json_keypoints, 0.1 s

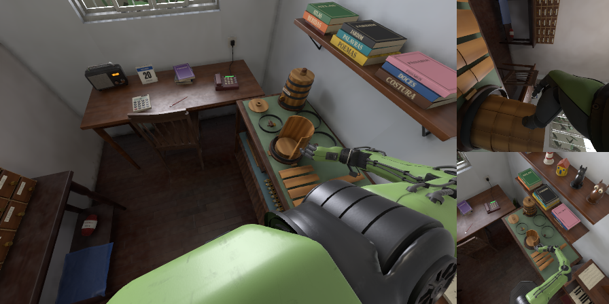R 341 -547 973, 83 -13 -55, 21 98 8, 33, tips 15 13 124, 15 80 125, 6 44 74, -10 40 66. Base. Camera 113 -29 1595, 50 -22 -84, -41 -91 0
{"arm": {"points": [242.0, -531.2, 1038.3, 335.7, -573.3, 970.7, 346.8, -521.1, 974.8], "thumb": [15.4, 13.4, 124.3], "index": [15.5, 80.1, 125.3], "middle": [6.5, 43.7, 73.7], "ring": [-9.9, 40.0, 65.7]}, "base": [0.0, 0.0, 0.000]}

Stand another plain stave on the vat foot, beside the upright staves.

{"arm": {"points": [234.1, -534.0, 1036.9, 317.9, -574.9, 956.8, 333.5, -524.5, 965.2], "thumb": [15.5, 13.3, 124.3], "index": [15.5, 80.6, 125.3], "middle": [6.5, 43.5, 73.3], "ring": [-9.9, 40.0, 65.8]}}
